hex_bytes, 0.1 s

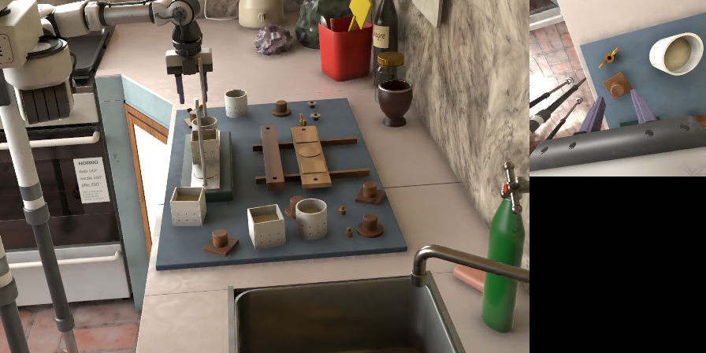R -217 684 1700, 0 100 0, 100 0 6, 46. Base. Camera 767, -3 48 88, 100 6 0

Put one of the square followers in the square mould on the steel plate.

800800800800800800943800800800
